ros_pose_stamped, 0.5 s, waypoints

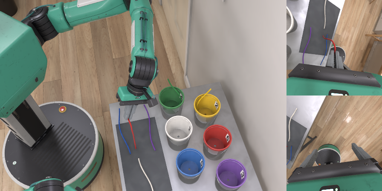R 644 -257 994, 0 0 -100, 0 -100 0, 110. L 590 113 995, -9 -43 -90, -55 -73 41, 4. Camera 1005 -273 1996, -35 41 -84, 83 56 -7
right_pose: {position: {x: 0.6436, y: -0.2568, z: 0.9943}, orientation: {x: 1.000, y: 0.000, z: -0.001, w: 0.000}}
right_gripper: {position: 0.1100}
left_pose: {position: {x: 0.5905, y: 0.1130, z: 0.9945}, orientation: {x: 0.929, y: -0.293, z: 0.022, w: 0.227}}
left_gripper: {position: 0.0037}

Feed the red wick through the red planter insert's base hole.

right_pose: {position: {x: 0.6437, y: -0.2576, z: 0.9939}, orientation: {x: 1.000, y: 0.000, z: 0.000, w: 0.000}}
left_pose: {position: {x: 0.5987, y: 0.1024, z: 1.0493}, orientation: {x: 0.930, y: -0.294, z: 0.020, w: 0.220}}
left_gripper: {position: 0.0000}
